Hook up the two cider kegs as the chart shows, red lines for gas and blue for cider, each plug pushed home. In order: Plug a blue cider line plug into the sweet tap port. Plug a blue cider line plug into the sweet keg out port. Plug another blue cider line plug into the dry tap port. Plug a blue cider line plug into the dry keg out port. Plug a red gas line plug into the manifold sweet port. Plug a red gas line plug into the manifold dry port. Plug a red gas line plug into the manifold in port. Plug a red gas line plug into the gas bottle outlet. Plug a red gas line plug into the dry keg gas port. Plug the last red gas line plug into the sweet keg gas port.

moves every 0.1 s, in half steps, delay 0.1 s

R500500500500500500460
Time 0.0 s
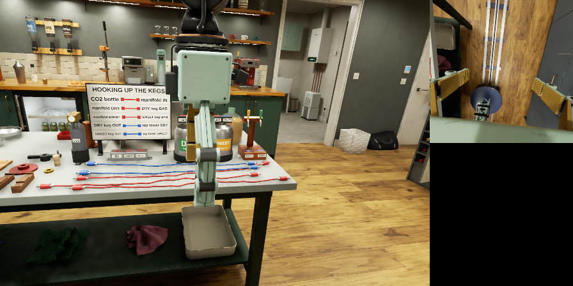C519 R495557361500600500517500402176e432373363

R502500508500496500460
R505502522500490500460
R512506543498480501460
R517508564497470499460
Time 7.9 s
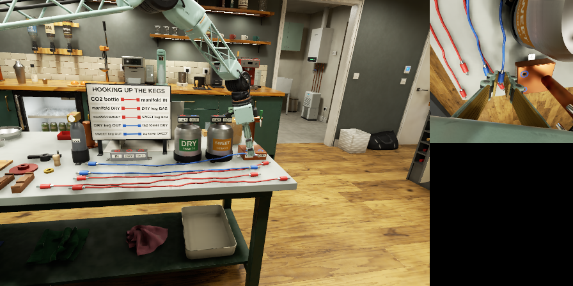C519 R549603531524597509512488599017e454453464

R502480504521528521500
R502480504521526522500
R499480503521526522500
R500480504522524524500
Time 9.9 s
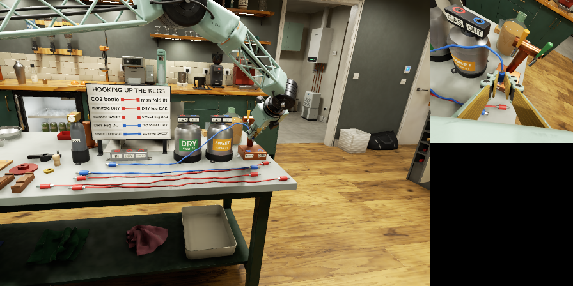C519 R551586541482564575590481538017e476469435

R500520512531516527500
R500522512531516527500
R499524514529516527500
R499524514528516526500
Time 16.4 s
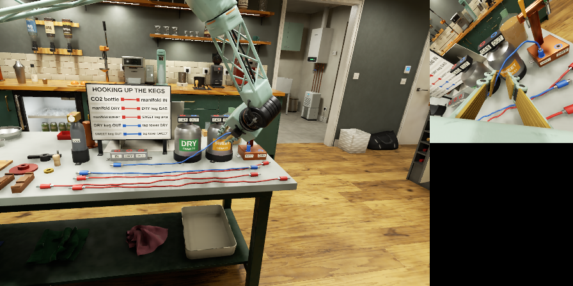C519 R513580516468554578574566486031e472440423

R428476478471502530500
R424478482470504528500
R422480483470504528500
R421484484469504526500
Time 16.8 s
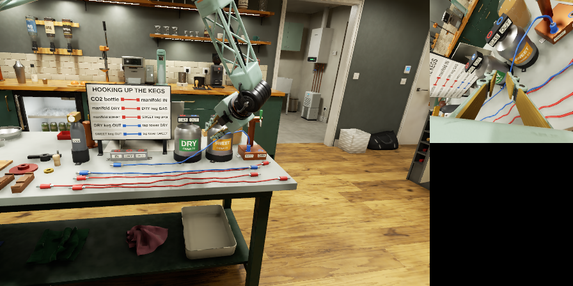C519 R498576511460561569559575468031e465428426

R421488484468504525500
R418490488467504523500
R416494492465504524500
R416500494464504522500
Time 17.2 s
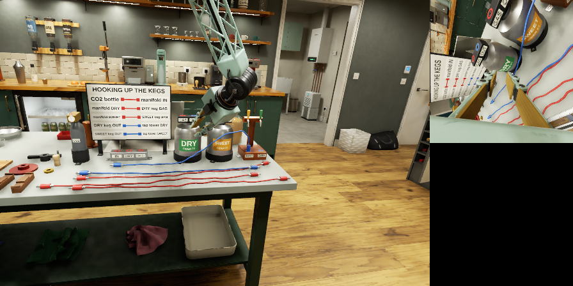C519 R481573508454567558544574449031e458419430

R413504495465504519500
R412506498464504518500
R409510500463504516500
R408516503460504515500
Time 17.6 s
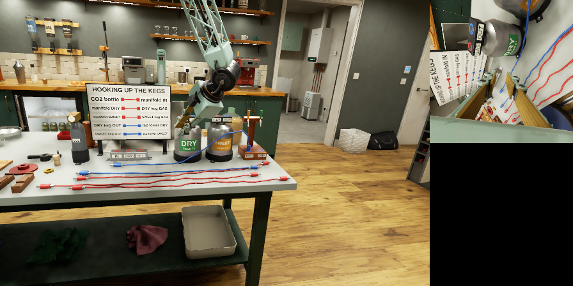C519 R463574507447573544531565431031e450414438

R406520504461502512500
R406522508460502511500
R403528510459502509500
R400532509460504506500
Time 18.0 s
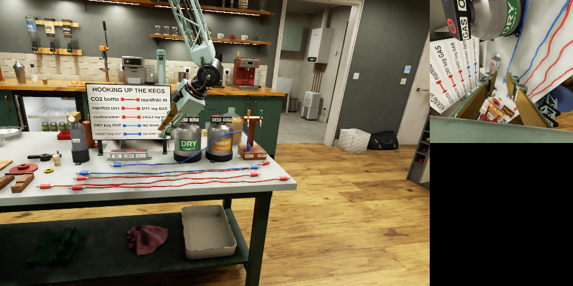C519 R444578508442577526524546415031e441413450

R400536509461502503500
R400540509462502501500
R400546509461500499500
R407558506464500497500
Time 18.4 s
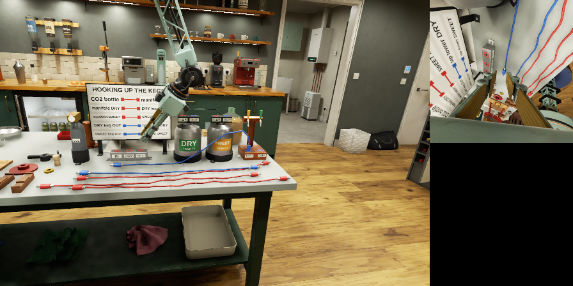C519 R424586510441581506520522405031e430416466

R421568505466502496500
R446566502476502497500
R473554501486502496500
R493530499
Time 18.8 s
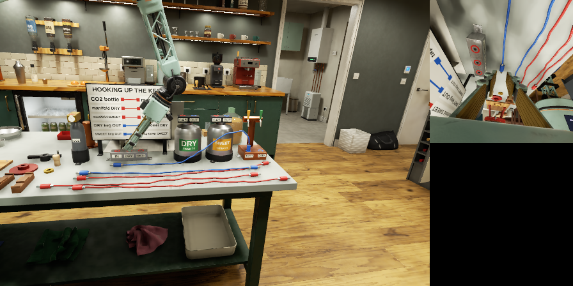C519 R409599511443581489519501402031e423425479

hold
R500500500
hold
hold
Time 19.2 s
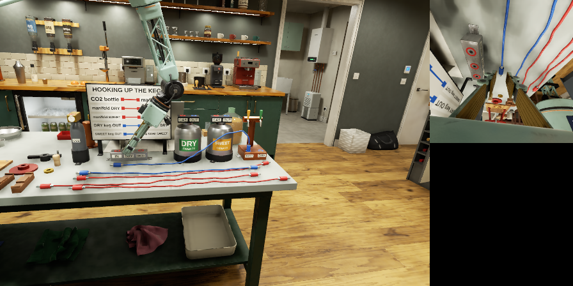C519 R409601511444582489519500402031e423426479

hold
hold
R477532496500498500500
R457562492500496500500
R450570493
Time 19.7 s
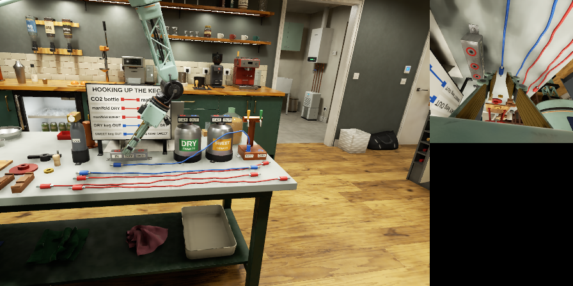C519 R406605510444582489520500402031e423430482

R464550492
R479530495
R486522496
R493510499
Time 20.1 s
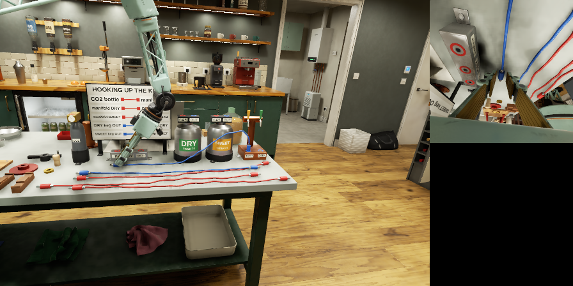C519 R399615509444582488521500402031e422435486

hold
hold
R500500500500500500469
R500500500
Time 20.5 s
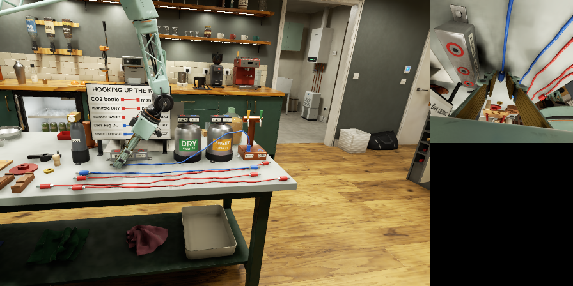C519 R399616509444582488520500402031e422435487

hold
hold
hold
hold
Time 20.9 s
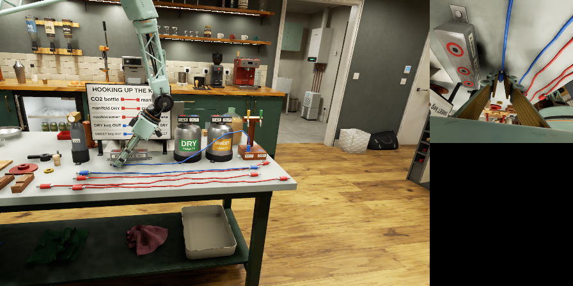C519 R399616509444582488520500402017e422436487

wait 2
R502474499
R508446498501498497500
R527426499505492488500
R544426501508486477500
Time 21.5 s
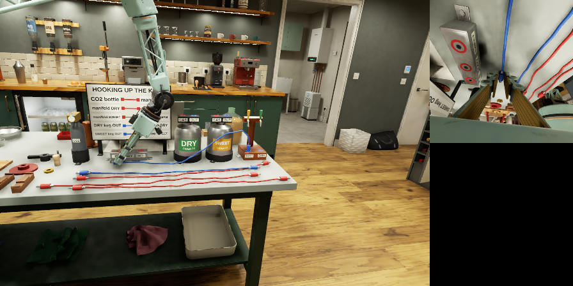C519 R400609508445583489521501402017e419426483

R560430501509482470500
R569436501509482467500
R575442500508482466500
R578446500510482465500
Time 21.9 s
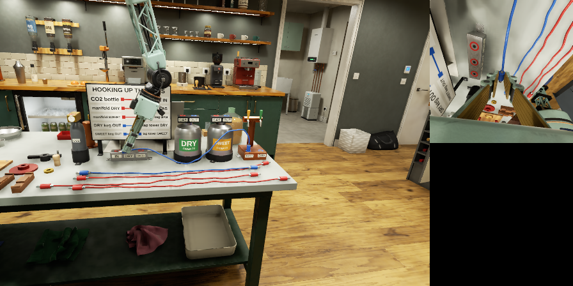C519 R412595509464593491532504405017e412408475

R581450501512480464500
R583452502513480465500
R583454502511482466500
R584454504513482465500
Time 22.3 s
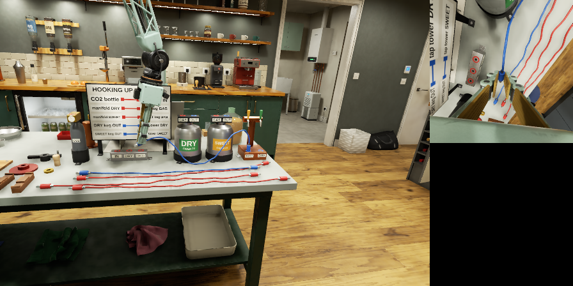C519 R429585508486599497545504411017e407395466

R586454507515482465500
R588454511516482466500
R590454514517482468500
R589454517519482469500
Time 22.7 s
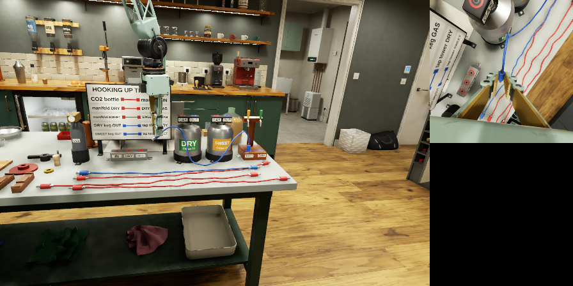C519 R446575510507599508557503418017e405387458

R589454521520482471500
R590452526521482472500
R593452531524480473500
R595452536525480475500
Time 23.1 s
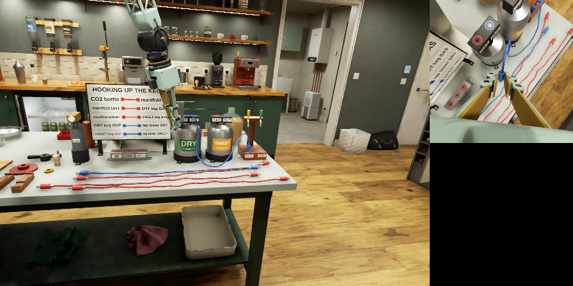C519 R464566515523595523568502426017e407383451

R597452540528478476500
R599450546527478478500
R594452551530478479500
R593456554528478480500
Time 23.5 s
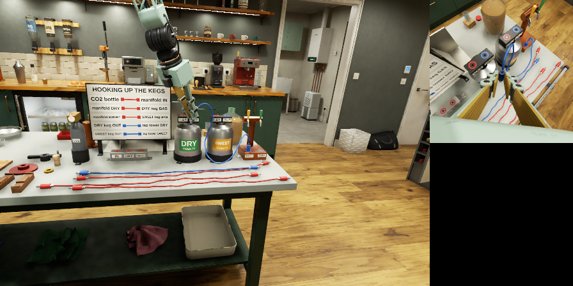C519 R483557523532585542578502438017e414383445

R593460556528478480500
R591464557529478482500
R591468562530478484500
R588478564530476484500
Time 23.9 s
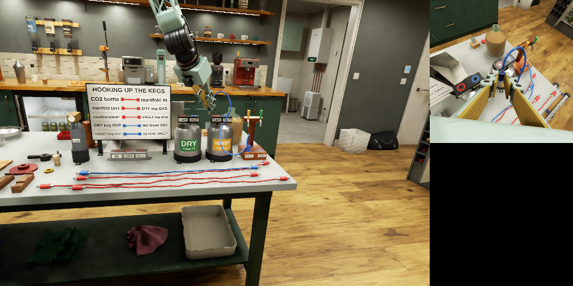C519 R501549534533572561587501451017e425390442

R582502567526476486500
R571524563523478487500
R547536547517484493500
R519532526
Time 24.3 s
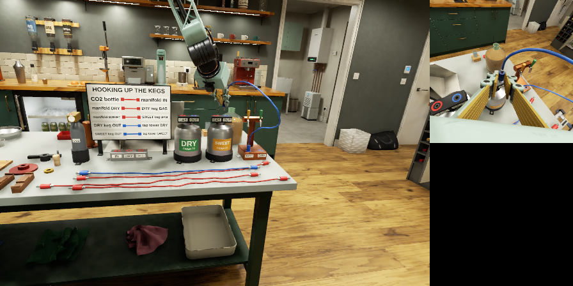C519 R516550547527561575594500466017e438404444

R505518509
hold
R500504500
hold
